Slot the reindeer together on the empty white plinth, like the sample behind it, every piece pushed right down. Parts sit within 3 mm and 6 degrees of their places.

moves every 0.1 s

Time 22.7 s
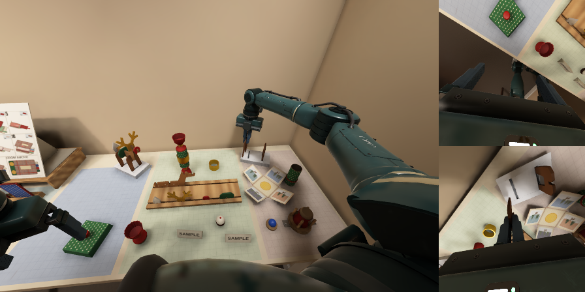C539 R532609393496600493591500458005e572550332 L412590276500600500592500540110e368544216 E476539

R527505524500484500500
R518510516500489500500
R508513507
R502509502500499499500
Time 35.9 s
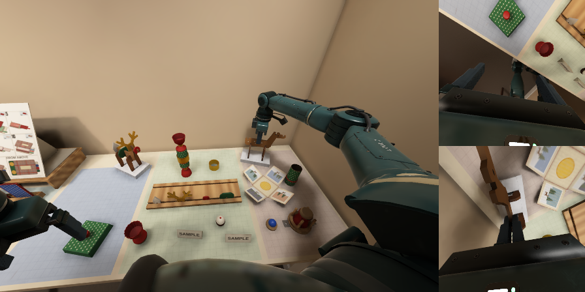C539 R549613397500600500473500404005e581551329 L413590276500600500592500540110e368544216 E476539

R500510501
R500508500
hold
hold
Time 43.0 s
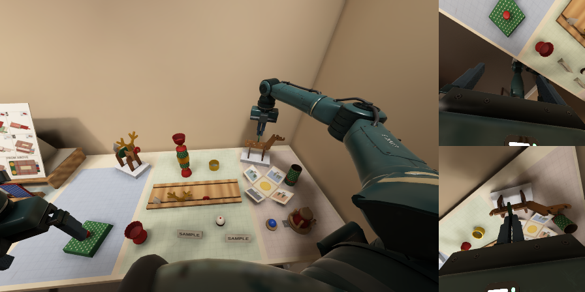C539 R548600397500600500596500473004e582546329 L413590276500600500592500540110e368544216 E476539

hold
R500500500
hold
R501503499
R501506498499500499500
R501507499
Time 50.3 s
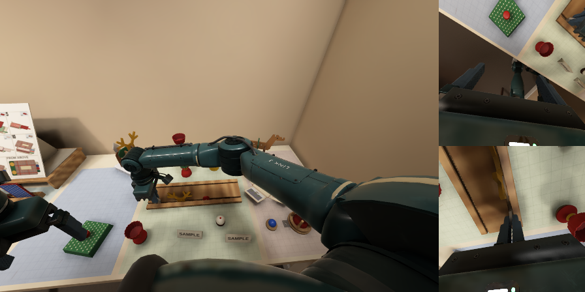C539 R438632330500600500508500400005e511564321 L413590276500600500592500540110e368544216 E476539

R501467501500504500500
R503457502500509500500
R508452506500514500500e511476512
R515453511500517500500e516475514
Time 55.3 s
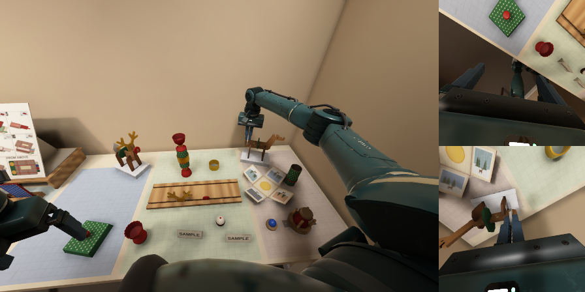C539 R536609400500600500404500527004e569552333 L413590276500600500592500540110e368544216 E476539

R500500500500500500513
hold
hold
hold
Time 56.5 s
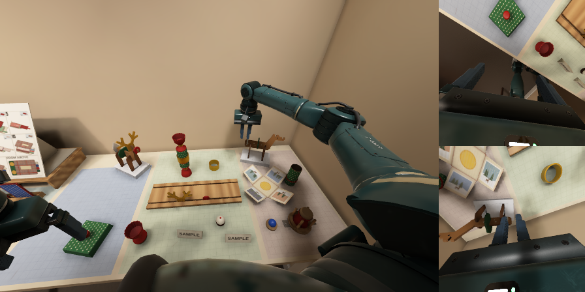C539 R529602391500600501400500505017e574550332 L413590276500600500592500540110e368544216 E476539

R482509476499481500500
R483510477499481500500
R484509478500482500500e504500499
R484509478500482500500
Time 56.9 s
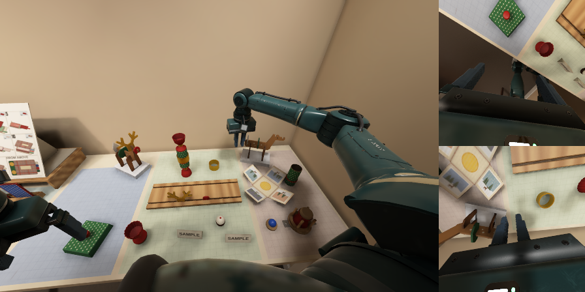C539 R522606381500600501403501477017e577551331 L413590276500600500592500540110e368544216 E476539

R484509479499482500500
R484510480499482500500
R485509480500482500500
R485508480500481501500
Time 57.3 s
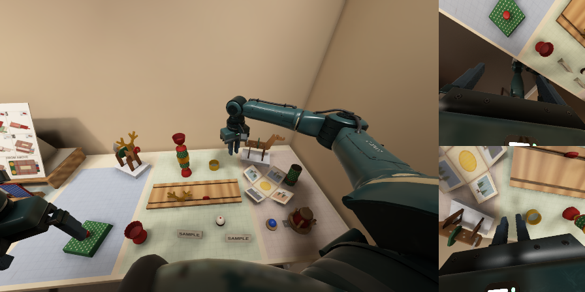C539 R516609373500600501411501455017e577553330 L413590276500600500592500540110e368544216 E476539

R485508480500481501500
R485509480499482500500
R485509480499482500500
R485508480500482500500
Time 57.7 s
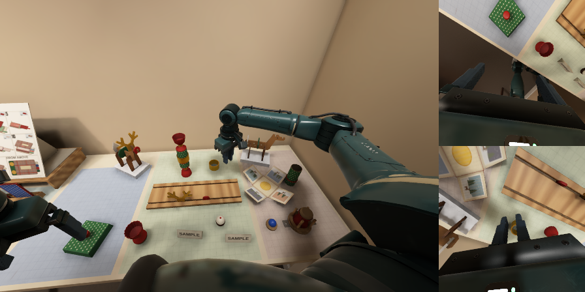C539 R509613365500600500426500432017e576555330 L413590276500600500592500540110e368544216 E476539

R485508480500482500500
R485509480500482500500
R485509480500482500500
R485509480500481500500
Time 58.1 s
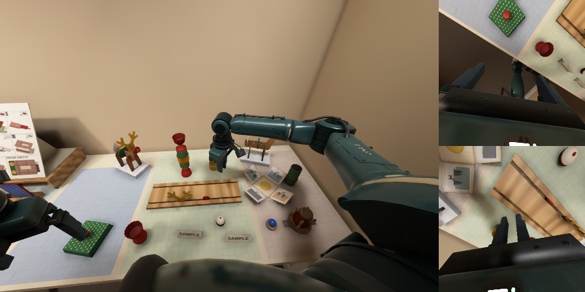C539 R502617355500600500450500413017e573557331 L413590276500600500592500540110e368544216 E476539

R485509479500481500500e491503502
R484509478500482500500e491502502
R483509478500482500500e489504502
R483510478499482500500e488505502
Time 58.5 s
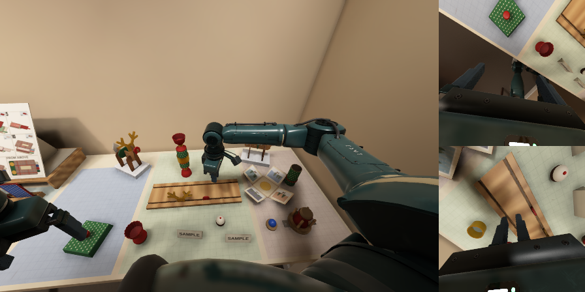C539 R496621347500600500473501404017e569559332 L413590276500600500592500540110e368544216 E476539

R483511477499482500500
R482513476500482500500
R483514476500483500500
R487514482500487500500
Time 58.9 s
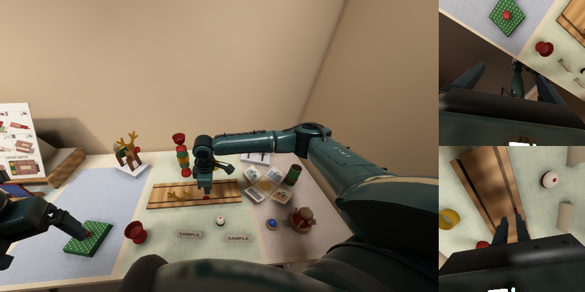C539 R489626337500600500499500400017e563562332 L413590276500600500592500540110e368544217 E476539

R491513489500491501500
R496508495
R499502499500499500500
R500500500
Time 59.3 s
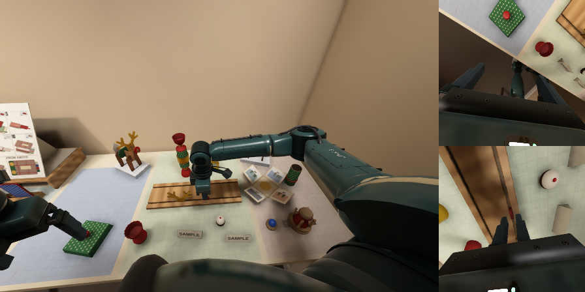C539 R486629334500600500507500400017e560564332 L413590276500600500592500540110e368544216 E476539

hold
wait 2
R501500500
hold
hold
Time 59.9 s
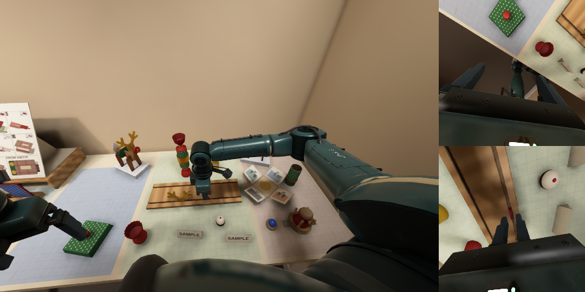C539 R486630334500600500507500400017e561564332 L413590276500600500592500540110e368544216 E476539

hold
R500506501
R500512502
R501512501
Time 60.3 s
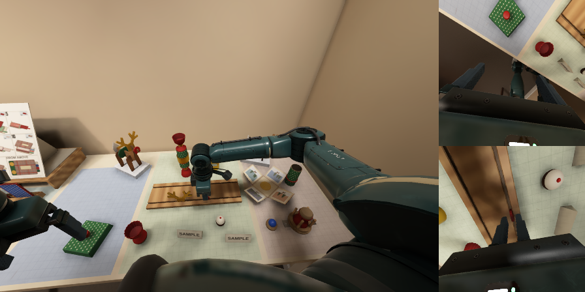C539 R487633334500600500507500400017e560565332 L413590276500600500592500540110e368544216 E476539

R500509500
hold
R500501500
hold
R500500500500500500483
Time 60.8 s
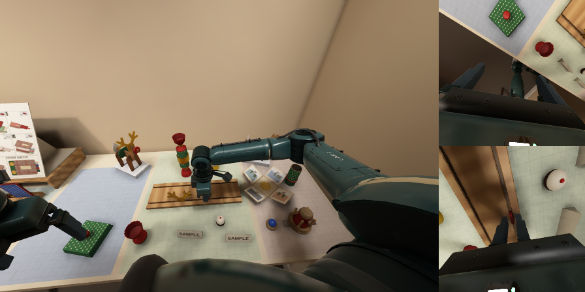C539 R487634334500600500507500400017e560566331 L413590276500600500592500540110e368544216 E476539

hold
hold
hold
hold
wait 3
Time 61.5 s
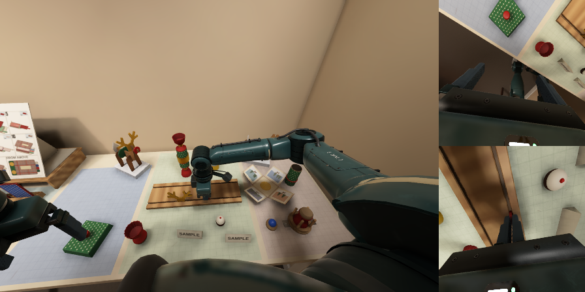C539 R487634334500600500507500400005e560566331 L413590276500600500592500540110e368544216 E476539

R500492500
R501482501500499500500
R508472506500497500500
R518467511500493500500
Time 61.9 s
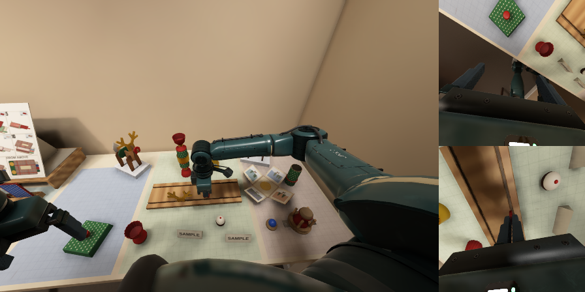C539 R487629335500600500508500400004e562563332 L413590276500600500592500540110e368544216 E476539

R528467518500489500500e528477500
R537472523500486500500e535478496
R542477527499485500500e538482492
R543479528500483500500
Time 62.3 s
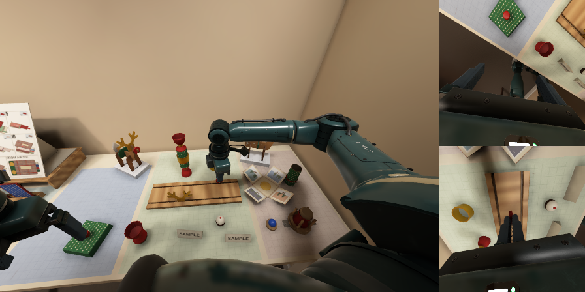C539 R500616343500600500525500403004e576554330 L413590276500600500592500540110e368544216 E476539

R543479528500482500500
R543480527500482499500
R543480528500482500500
R543480528500481500500
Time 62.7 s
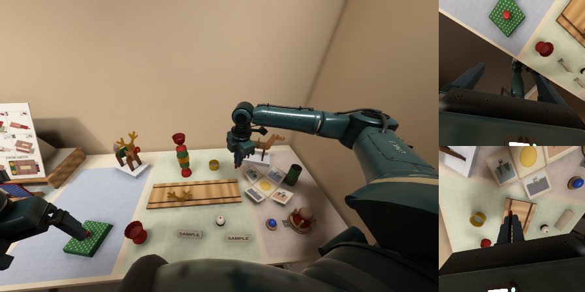C539 R521606356500600500552500415004e589549325 L413590276500600500592500540110e368544216 E476539

R543480527500481500500
R543481527501481500500
R543481527501481500500e514489491
R543480528500481499500
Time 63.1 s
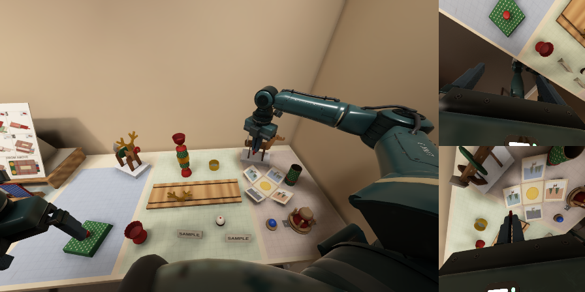C539 R539598368499600500574500433004e597545320 L413590276500600500592500540110e368544216 E476539

R543480528500482499500
R543480527501482500500
R544481528501482500500
R544483528500483500500
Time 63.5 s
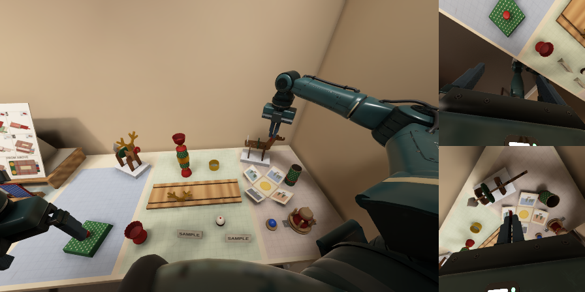C539 R556590378500600500587500451004e600543318 L413590276500600500592500540110e368544216 E476539

R542492527500485499500
R537502524501487499500
R524511515501491499500
R510515506501495500500
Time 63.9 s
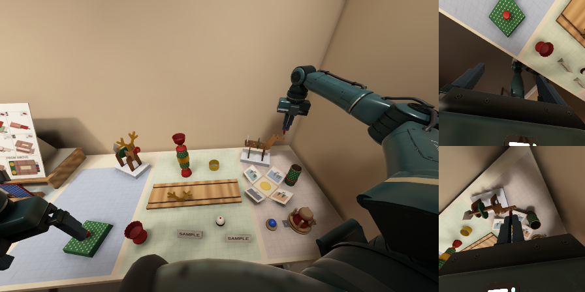C539 R573589389500600500596500471004e598543319 L413590276500600500592500540110e368544216 E476539

R502511502
hold
hold
hold
hold
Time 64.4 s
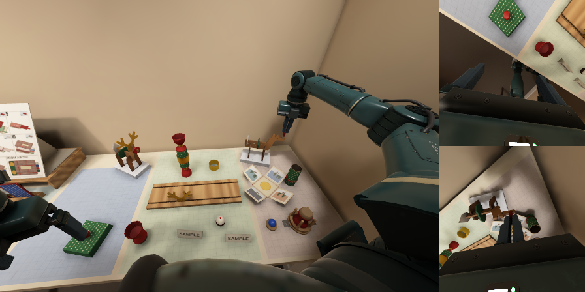C539 R574592390500600500596500473004e599544319 L413590276500600500592500540110e368544216 E476539

R499503499
R499507499
R500508499
R500506500
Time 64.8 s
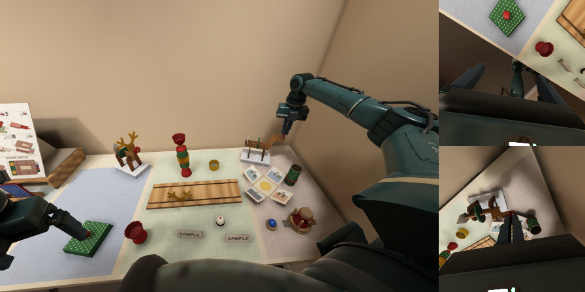C539 R574594390500600500596500473004e599544319 L413590276500600500592500540110e368544216 E476539

R500505500
R500506500e500499501
R500510500e500498501
R500512500e500502500
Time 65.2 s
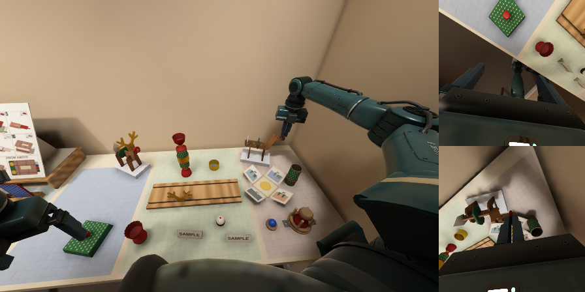C539 R574598390500600500596500473004e599544319 L413590276500600500592500540110e368544216 E476539

R500509500e500504500
R500505500e500500501
Re500499500
hold
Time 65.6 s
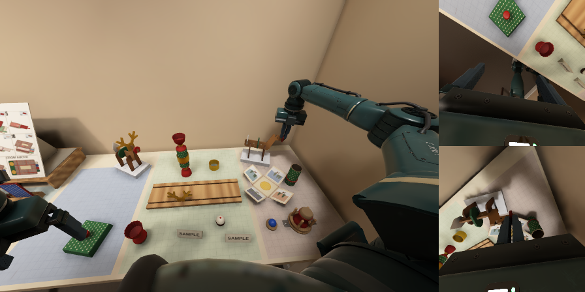C539 R574599390500600500596500473004e599545319 L413590276500600500592500540110e368544216 E476539

R500500499
hold
hold
R500500500500500500510
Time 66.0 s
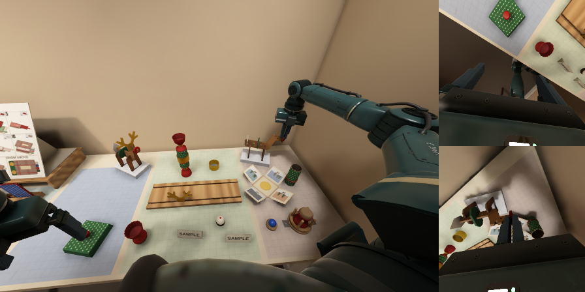C539 R574599389500600500596500473004e599545319 L413590276500600500592500540110e368544216 E476539

R500500500500500500505
hold
hold
R499498500
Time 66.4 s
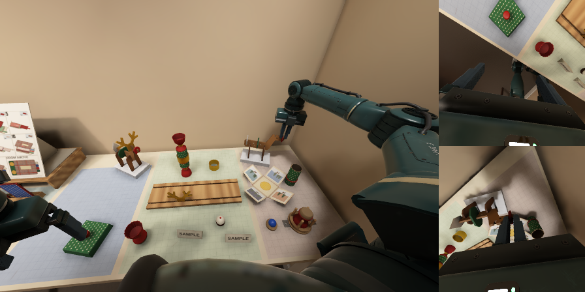C539 R574599389500600500596500473009e599545319 L413590276500600500592500540110e368544216 E476539

R497491499
R492486497500502500500
R478488489500506500500
R463494482500509500500
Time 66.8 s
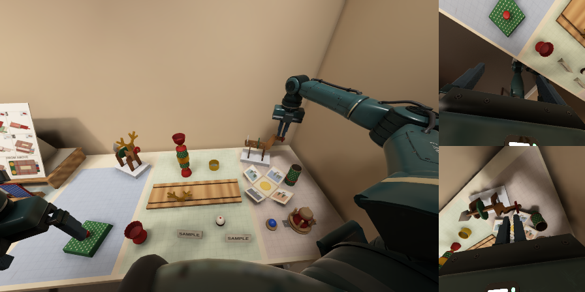C539 R567595386500600501595500467009e599544319 L413590276500600500592500540110e368544216 E476539

R455502477499512500500
R453507476499513500511
R453509476500514500500
R453510476500515500500e491501507
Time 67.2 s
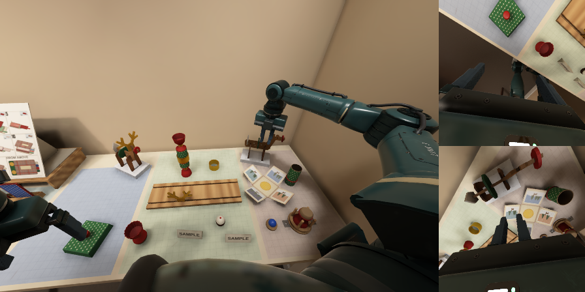C539 R547598376500600501586500449020e598545320 L413590276500600500592500540110e368544216 E476539

R452510476499516500500
R453510476499516500500
R453510476500516501500
R453511476500517501500
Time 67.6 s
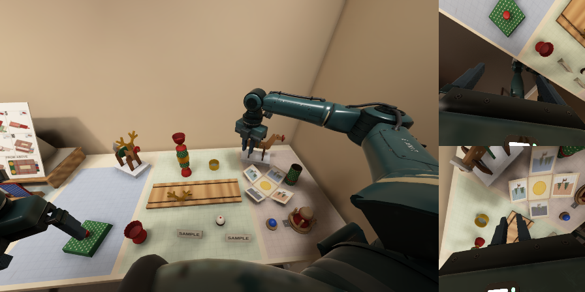C539 R527601366500600500572500431020e591546324 L413589276500600500592500540110e368544217 E476539

R453511476500517500500
R452510476499517500500
R453510477499517500500
R453510477500516500500e467504512
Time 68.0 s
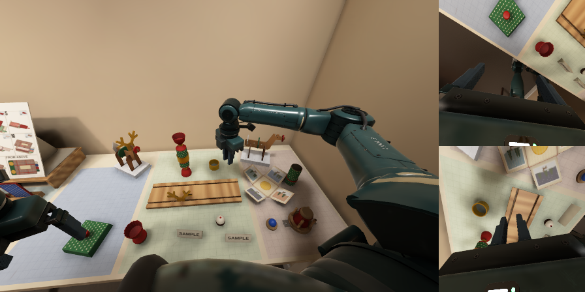C539 R506606356500600500553500415020e579550330 L413589276500600500592500540110e368544217 E476539

R453511476500516500500
R453510476500516500500
R453511476500516500500
R453510476500515501500
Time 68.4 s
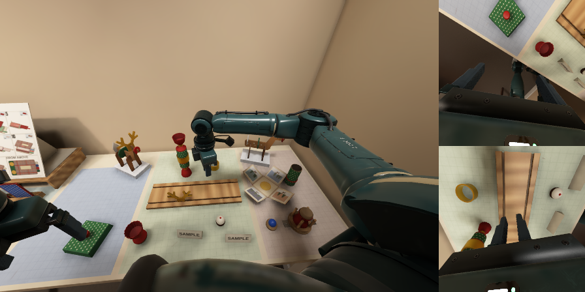C539 R486611345501600500532500405020e562553334 L413590276500600500592500540110e368544216 E476539

R453510476500515501500
R454511476500514500500e456506500
R457512478500512500500
R462512481500510500500
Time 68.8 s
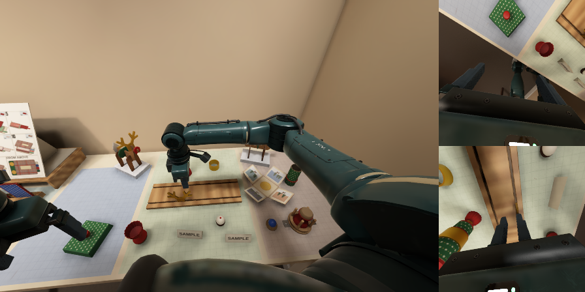C539 R467616335500600500513500401020e544557334 L413590276500600500592500540110e368544217 E476539

R474512487500507500500
R486511493500504501500
R495507498
hold
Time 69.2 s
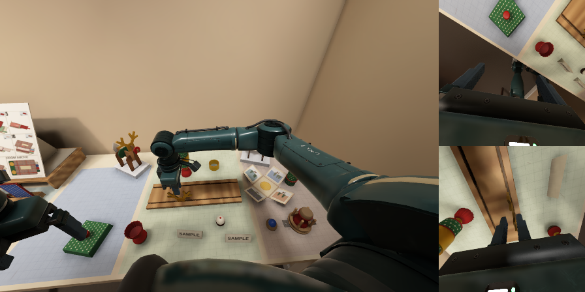C539 R461620333500600500507500400020e536560332 L413590276500600500592500540110e368544217 E476539

R500500500500500500500
hold
R500502500
R500511499
R500521498
R501526499
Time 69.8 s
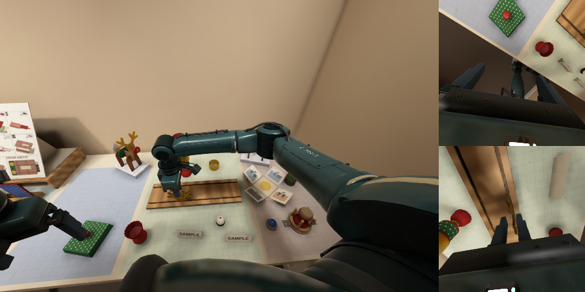C539 R461624332500600499507499400020e536562332 L413590276500600500592500540110e368544216 E476539

R500525500
R500520500
R500512500
R501505500
